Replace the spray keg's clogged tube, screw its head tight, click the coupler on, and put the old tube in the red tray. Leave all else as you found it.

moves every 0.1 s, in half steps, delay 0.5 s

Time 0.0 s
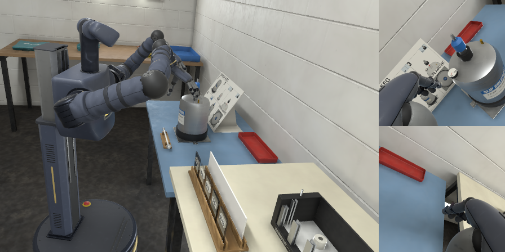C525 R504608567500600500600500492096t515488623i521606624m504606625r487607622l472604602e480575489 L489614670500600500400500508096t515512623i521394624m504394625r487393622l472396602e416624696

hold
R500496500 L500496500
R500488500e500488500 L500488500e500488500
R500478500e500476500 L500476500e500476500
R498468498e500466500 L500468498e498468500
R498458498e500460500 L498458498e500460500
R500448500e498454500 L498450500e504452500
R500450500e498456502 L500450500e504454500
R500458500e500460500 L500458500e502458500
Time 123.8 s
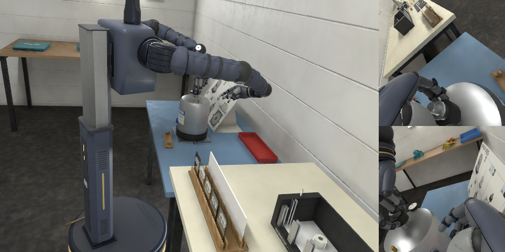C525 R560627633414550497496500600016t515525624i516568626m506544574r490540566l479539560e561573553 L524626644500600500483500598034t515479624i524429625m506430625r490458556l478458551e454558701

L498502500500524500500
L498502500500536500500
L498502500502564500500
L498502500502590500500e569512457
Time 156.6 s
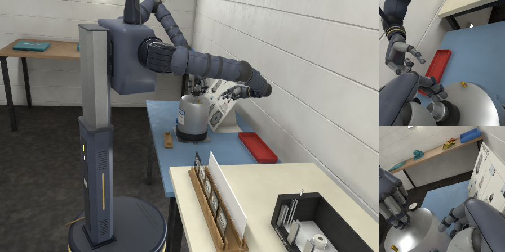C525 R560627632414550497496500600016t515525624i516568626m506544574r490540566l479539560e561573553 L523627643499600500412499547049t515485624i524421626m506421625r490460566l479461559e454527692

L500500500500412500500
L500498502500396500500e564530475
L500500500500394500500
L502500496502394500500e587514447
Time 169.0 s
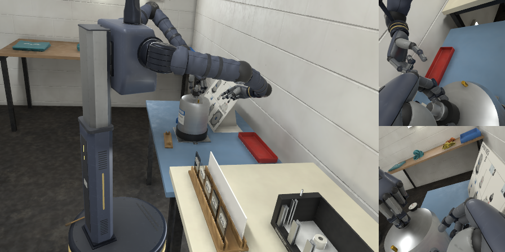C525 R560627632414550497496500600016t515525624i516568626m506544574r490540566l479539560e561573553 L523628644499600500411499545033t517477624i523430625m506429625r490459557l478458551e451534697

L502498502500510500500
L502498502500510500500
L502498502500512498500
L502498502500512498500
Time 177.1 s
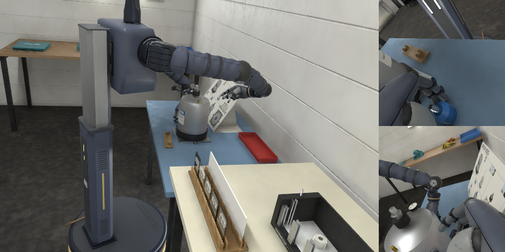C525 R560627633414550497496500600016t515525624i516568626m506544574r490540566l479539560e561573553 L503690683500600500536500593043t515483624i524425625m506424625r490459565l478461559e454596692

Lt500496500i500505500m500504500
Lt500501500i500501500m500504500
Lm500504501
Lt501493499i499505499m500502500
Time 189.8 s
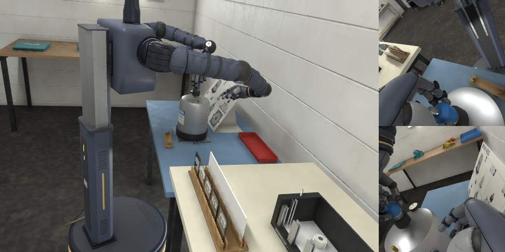C525 R560626632414551497496500600016t515525624i516568626m506544574r490540566l479539560e561573553 L523619643501600500535500594021t516474624i525438625m505438623r489457556l478458551e465559695

hold
hold
hold
hold
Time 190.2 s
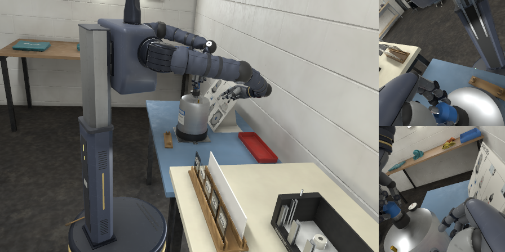C525 R560627633414550497496500600016t515525624i516568626m506544574r490540566l479539560e561573553 L523619643500600500536500593021t516474624i525438625m505437624r489457556l478458551e465559695

R500474486500494494500 L498500496t501482495i498509497m500507497
R502446474502486488500 Lt499500500i500501500m500501500
R503424464504478482500 Lt500501500i500498500m500498500
R505412458504474480500 Lt500502500i500497500m500497500
R505404458504474480500 L500484500t500502499i500496500m500496500e498486500
R505404456504474480500 L498462500t500505499i500491500m500492500r500501502l500501501e498476500
R505404454506472480500 L496436500t500513499i499484500m501484501r500500504l501502505e492468502
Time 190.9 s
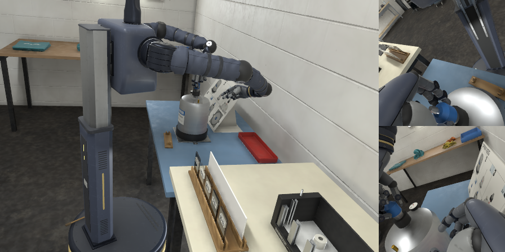C525 R560625632415552495494500600016t515525624i516568626m506544574r490540566l479539560e562571552 L523619643500600500536500593022t516474624i525437625m505437624r489457556l478458551e465559695

R503404454508472480500 L486426504500496500500t500514500i499483500m501483501r500501503l500501503e480462508
R503406454508474482500 L456452515500488500500t500509501i499488500r500502506l501502504e448472527
R503410458510474482500 L424486525500480500500l501502503e417490543
R499426468508478486500 L406510531500476500500r500501505l501501503e395500548
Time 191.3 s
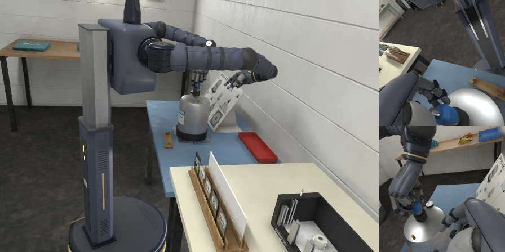C525 R562606623425564482477500597016t515525624i516568626m506544574r490540566l479539560e563556546 L523617643500600500536500593029t516478624i525434625m505434624r489457556l478458551e465558695

R500446476506484490500 L400524532500476500500r500500502
R502472486 L402536526498476502500r500500502l500500502
R502492494500496498500 L408542521498476502500
L412552515500476502500
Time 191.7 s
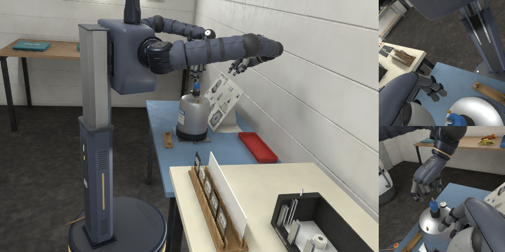C525 R564586612441576473458500591016t515525624i516568626m506544574r490540566l479539560e561543540 L519605644500600500532500595061t515492624i524416626m506416625r490459561l478460555e459551698

L416560509500476504500e402520506
L420568503500478504500e412522499
L426572497500480504500e422530495
L432578491500482504500e434528493
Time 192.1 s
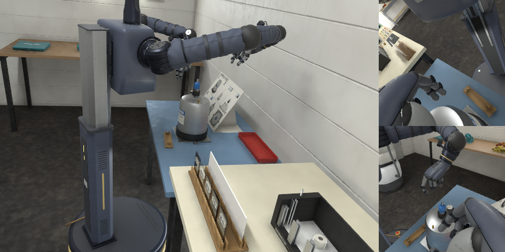C525 R564574606451582470447500585016t515525624i516568626m506544574r490540566l479539560e560536537 L498609651500600500514500599063t515492625i524415626m506415625r490460565l479461558e434553707

L436580489500482504500e438526489
L436580489498482504500e440526487
R500500500 L434582491498482504500e444522485
L434582491500482504500e450518485
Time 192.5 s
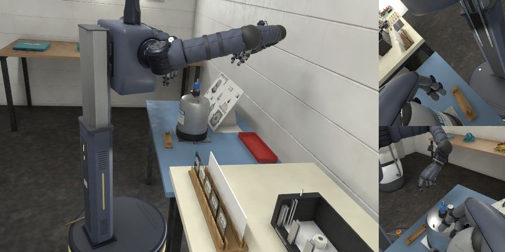C525 R564574606451582469446500584016t515525624i516568626m506544574r490540566l479539560e560536537 L479622654498600500496500600063t515492625i524415625m506415625r490460566l478461559e412559709

L436580491500480504500e456514485
L436580489498480504500e458514485
L434580489498482504500e462520483
L434582491498482502500
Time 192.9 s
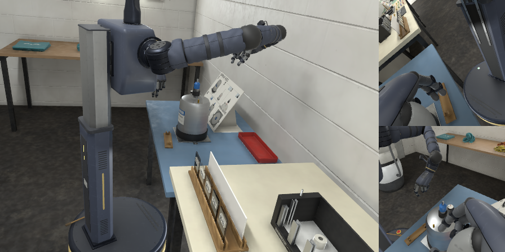C525 R564574606451582469446500584016t515525624i516568626m506544574r490540566l479539560e560536537 L464640652495600499481500598063t515492625i524415625m506415625r490460566l478461559e398565707

L436582489498482502500
L438580485500482504500
L438580479498482504500e498530494
L442580471498484504500e502540494
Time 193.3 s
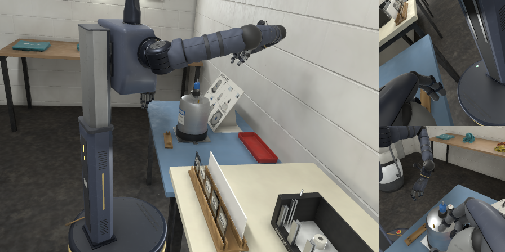C525 R564574606451582469446500584016t515525624i516568626m506544574r490540566l479539560e560536537 L451656650493600498469500595063t515492625i524415625m506415625r490460566l478461559e388569704

L445578461498486504500e510550494
L449576451496486504500e510558490
L453574443496486504500e510566484
L461570435498488504500e504572474
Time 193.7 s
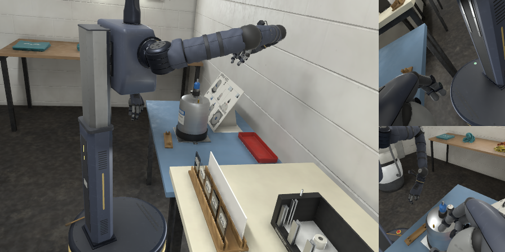C525 R564574606451582469446500584016t515525624i516568626m506544574r490540566l479539560e560536537 L436675647490599495456500590063t515492625i524415625m506415625r490460566l478461559e384573702

L467564427496490506500e487576460
L471560420494492506500e471576444
L473558418496494504500e463572435
L473556416496494504500e467568431
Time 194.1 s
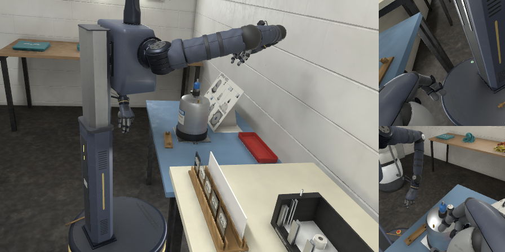C525 R564574606451582469446500584016t515525624i516568626m506544574r490540566l479539560e560536537 L422695639487599491444500583063t515492625i524415625m506415625r490460566l478461559e386584700

L477554420496494504500e473562430
L481544434498496504500e483548442
L485532450498496504500
L494516474
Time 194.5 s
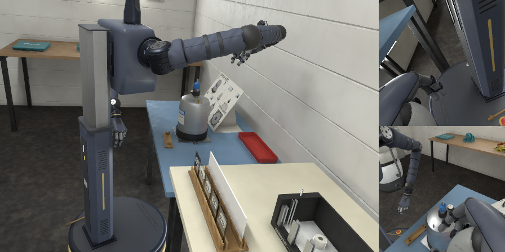C525 R564574606451582469446500584016t515525624i516568626m506544574r490540566l479539560e560536537 L414709623484598487438500578063t515492625i524415625m506415625r490460566l478461559e383601692

hold
hold
hold
L500500500
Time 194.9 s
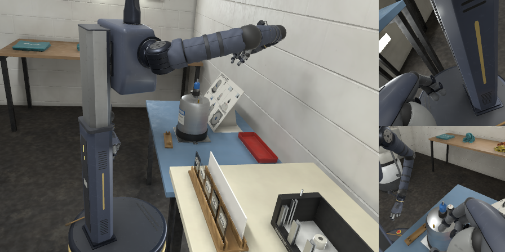C525 R564574606451582469446500584016t515525624i516568626m506544574r490540566l479539560e560536537 L409721605481597483434500575063t515492625i524415625m506415625r490460566l478461559e378614677

Li499499500m500501500
Lt500505500i498494501m500511498
Lt500512500i495487500m499533479
Lt500517499i494484499m500538461
Lt500515498i494487497m501525457
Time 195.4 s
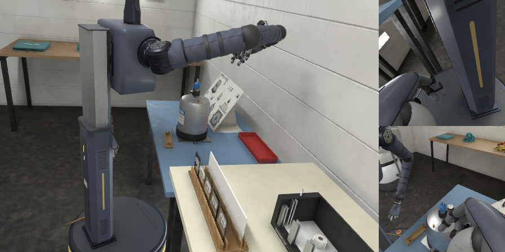C525 R564574606451582469446500584016t515525624i516568626m506544574r490540566l479539560e560536537 L408723602480597483433500575063t515492625i524415625m506415625r490460566l478461559e377617674

Lm501509472
Lm500501489
Lm500500496
hold
hold
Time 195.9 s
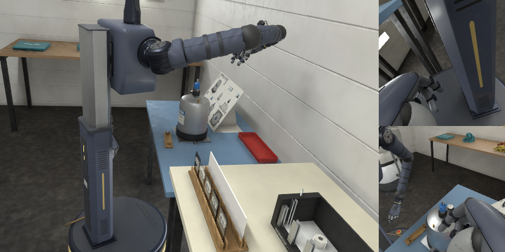C525 R564574606451582469446500584016t515525624i516568626m506544574r490540566l479539560e560536537 L408723602480597483433500575065t515504625i519401626m505448603r490460566l478461559e377617674

hold
hold
R500506500e498504500 L500506500e498506500
R500514500e498512500 L500514500e498514500
R500522500e500524500 L500524500e498524500
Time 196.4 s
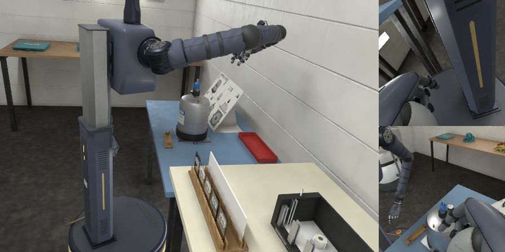C525 R564574606451582469446500584016t515525624i516568626m506544574r490540566l479539560e560536537 L408723602481597483433500575072t515512623i516394623m506456575r490460566l478461559e377617674

R500530500e500532500 L500532500e498532500
R500540500e500540500 L500540500e500540500
R500548500e500544500 L500546500e506544500
R500552500e502546498 L500552500e512548502
R500546500e500542498 L500546500e506544500
R500540500e500540500 L500540500e500540500
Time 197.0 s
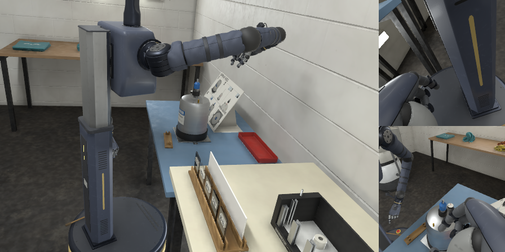C525 R564577606452582469446500584016t515525624i516568626m506544574r490540566l479539560e560539537 L408726602481597483434500575072t515513623i516394623m506456574r490460566l478461559e377620674

R500538500e500540500 L498538500e498538500
R500540500e500540500 L500540500e500540500
R500538500e500538500 L500538500e498540500
R500540500e500540498 L500540500e500540500
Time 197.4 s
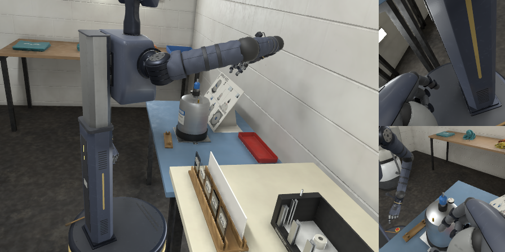C525 R564587606451582469447500585016t515525624i516568626m506544574r490540566l479539560e560548537 L408737602481597483434500575072t515513623i516394623m506456574r490460566l478461559e379630674

R500538500e500538498 L500540500e500540500
R500536500e500538500 L500538500e498538500
R500538500e500540498 L500538500e500540500
R500540500e500540498 L500538500e500540500
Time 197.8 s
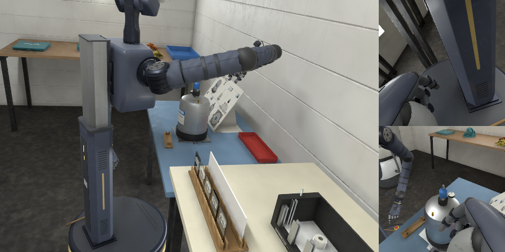C525 R564597606451582469447500584016t515525624i516568626m506544574r490540566l479539560e560557537 L408746602480597483433500575072t515513623i516394623m506456574r490460566l478461559e379639674

R500538500e500538498 L500538500e498538500
R500538500e500538500 L500540500e500540500
R498540500e500540498 L500542500e502540500
R500538500e500538498 L500538500e500538500
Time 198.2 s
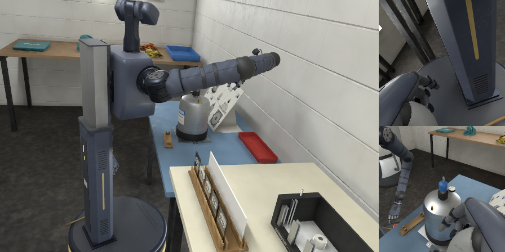C525 R564605606451582469447500584016t515525624i516568626m506544574r490540566l479539560e560566537 L408754602481597483433500575072t515513623i516394623m506456574r490460566l478461559e379647674

R500538500e500536500 L500536500e500536500
R500534500e500534500 L500534500e498536500
R500536500e500536500 L500536500e500538500
R500536500e500536498 L500536500e498538500
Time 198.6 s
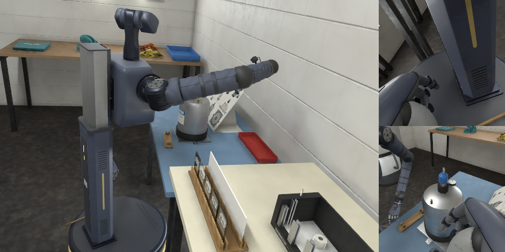C525 R564614606451582469447500584016t515525624i516568626m506544574r490540566l479539560e560575537 L408763602480597483433500575072t515513623i516394623m506456574r490460566l478461559e379656674

R500538500e500538498 L500538500e498538500
R500536500e500538498 L500536500e498538500
R500536498e500538498 L500536500e498538500
R500532498e498536500 L500534500e494536500
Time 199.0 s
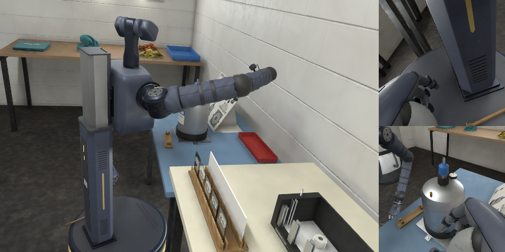C525 R564622606451582469446500584016t515525624i516568626m506544574r490540566l479539560e560583537 L408771602481597483434500575072t515513623i516394623m506456574r490460566l478461559e379664674

R500526500e498532500 L500526500e488530500
R500516502e498520502 L498514500e492518500
L500506500
hold
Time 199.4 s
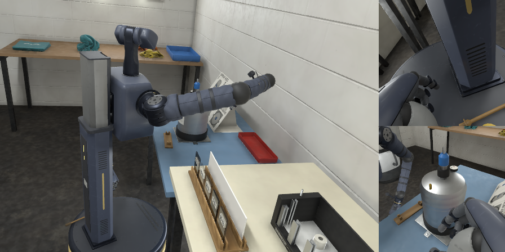C525 R564631606451582469446500584016t515525624i516568626m506544574r490540566l479539560e560592537 L408780602480597483434500575072t515513623i516394623m506456574r490460566l478461559e379673674

hold
hold
hold
hold
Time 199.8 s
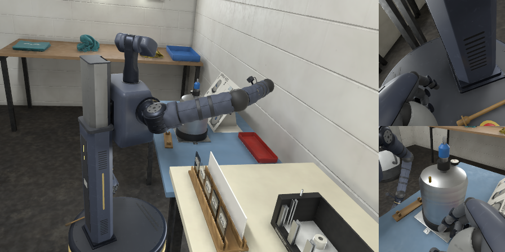C525 R564636606451582469446500584016t515525624i516568626m506544574r490540566l479539560e560598537 L408785602480597483434500575072t515513623i516394623m506456574r490460566l478461559e377679674

hold
hold
hold
hold
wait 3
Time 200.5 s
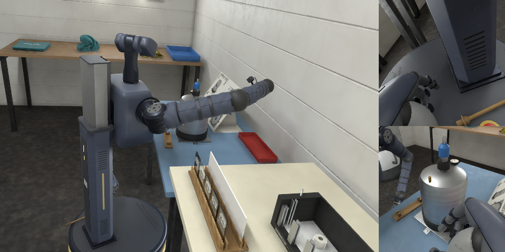C525 R564636606451582469446500584016t515525624i516568626m506544574r490540566l479539560e560598537 L408786602481597483434500575072t515513623i516394623m506456574r490460566l478461559e377679674

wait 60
L500508500t499492501i499515502
L502518502498500502500t499488501i499519502
L506520502496500504500t500487501i500516501
L506520504496500504500t500487500i500512500
L504520502496500504500t500487500i500512500
L504520502496500504500t500487500i500512500
L504520502t500488500i500512500
L504520504498500504500t500490500i500505500
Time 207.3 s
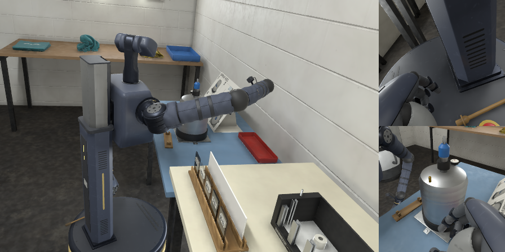C525 R564636606451582469446500584016t515525624i516568626m506544574r490540566l479539560e560598537 L408787602480596482434500575058t515505624i515407625m506456574r490460566l478461559e380681675

L502520502496500504500t500491500i500505500
L504518504t501500500i500504500
L502512502500502502500t501489497i502517496m500500498r500500498l501499499
L500504500t500498500i500501500m500501500r501500500l501500500
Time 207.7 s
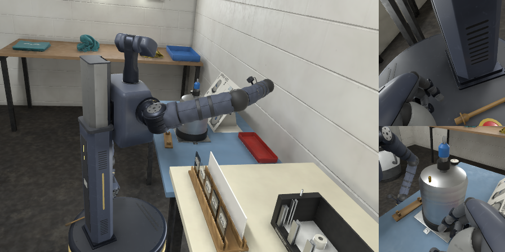C525 R564636606451582469446500584016t515525624i516568626m506544574r490540566l479539560e560598537 L409791602477595479433500575037t515491624i515421625m506456574r490460566l478461559e393684679

Lt500486497i501511497m500500499r500500499l500500499
Lt500502501i499492501m500500501r500500501l500500501
L500502500t500502501i499494501
L496510496
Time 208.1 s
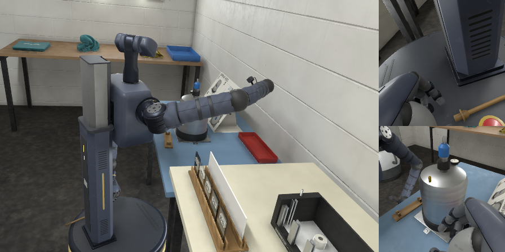C525 R564636606451582469446500584016t515525624i516568626m506544574r490540566l479539560e560598537 L409796603475594477433501575020t515478624i515430625m506456574r490460566l478461559e404687679

L492520490
L488524488e522518482
L490524492e522518482
L496524496e516516480
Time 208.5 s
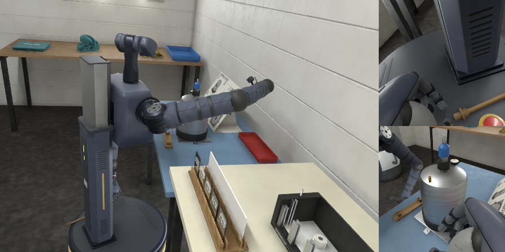C525 R564636606451582469446500584016t515525624i516568626m506544574r490540566l479539560e560598537 L410797603474594478434500575006t515470623i516440623m506457573r490460565l479461559e405688679

L496522496e510514480
L498514498e506508488
Le500504498
hold
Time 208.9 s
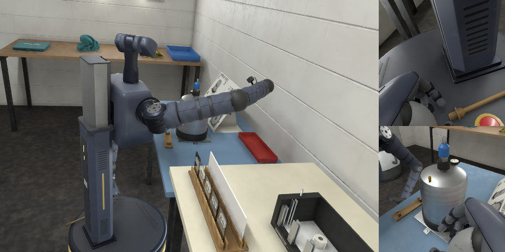C525 R564636606451582469446500584016t515525624i516568626m506544574r490540566l479539560e560598537 L408800602474594478434500575015t515474624i515432625m506456574r490460566l479461560e408690676

hold
Lt500496500i500503500
Lt500495500i500504500
L502500502t500495500i500504500
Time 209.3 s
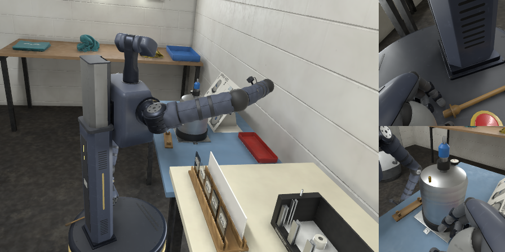C525 R564636606451582469446500584016t515525624i516568626m506544574r490540566l479539560e560598537 L407805601474594478434500575015t515475624i515432625m506456574r490460566l479461560e410693672

Lt500496500i500504500
Lt500496500i500504500
Lt500496500i500504500
Lt500496500i501505500
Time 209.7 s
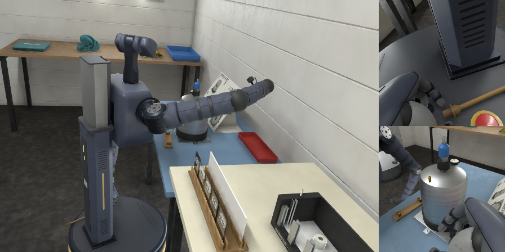C525 R564636606451582469446500584016t515525624i516568626m506544574r490540566l479539560e560598537 L407805601474594478434500575014t515474624i515433625m506456574r490460566l479461560e410693673

Lt500496500i501505500
Lt500499500i500502500
Lt500495498i500505498m500500499r500500499l500500499
Lt501489496i502510496m500500497r500500497l500500497
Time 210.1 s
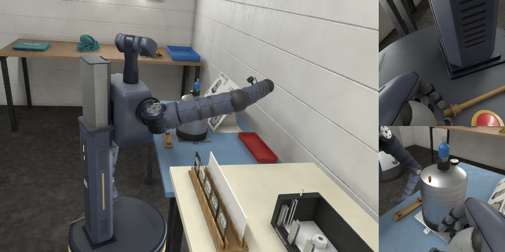C525 R564636606451582469446500584016t515525624i516568626m506544574r490540566l479539560e560598537 L407805601474594478434500575005t515468624i516438625m506457574r490460566l479461560e410693673

Lt501485495i502513495l501500497
Lm500500497r500500497
Li502513495m500500497r500500497l501499497
Lm500500497
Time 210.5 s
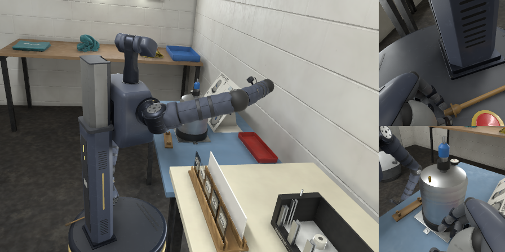C525 R564636606451582469446500584016t515525624i516568626m506544574r490540566l479539560e560598537 L408805601474594478434500575002t515466625i516441626m506457574r490460566l479461560e410693673

Lm500500497r500500497l500500498
Lm500500497r500499497l500500498
hold
Lm500500497r500499498l500499498
Lt501489497i501510497
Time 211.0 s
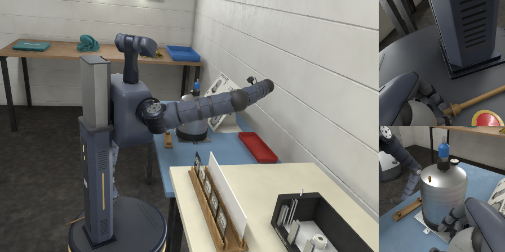C525 R564636606451582469446500584016t515525624i516568626m506544574r490540566l479539560e560598537 L407805601474594478434500575000t515464624i516442625m506456570r490460562l479461556e410693673

Lt500496499i500503499m500500501r500501500l500500501
Lt500501500i500499500
Lt500502500i500498500r500500501
Lt500503500i500497500
